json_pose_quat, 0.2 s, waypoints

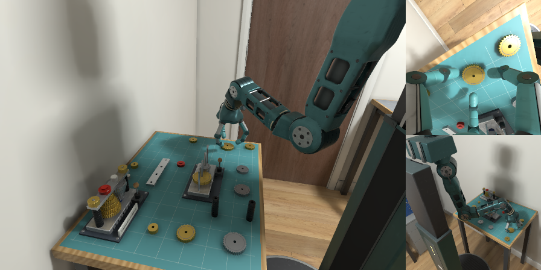R 334 -280 29, 0 0 -100, -50 87 0, 59, tips 0 -38 145, 33 19 144, -33 19 144. Base. Camera 287 497 461, 16 -87 -47, -98 -20 3
{"arm": {"position": [0.334, -0.280, 0.029], "rotation": [0.000, -0.256, 0.967, 0.002], "gripper": 0.059, "thumb": [0.000, -0.038, 0.145], "index": [0.033, 0.019, 0.144], "middle": [-0.033, 0.019, 0.144]}, "base": [0.000, 0.000, 0.000]}

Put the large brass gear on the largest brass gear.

{"arm": {"position": [0.334, -0.279, 0.025], "rotation": [0.000, -0.256, 0.967, -0.001], "gripper": 0.058, "thumb": [0.000, -0.038, 0.144]}}
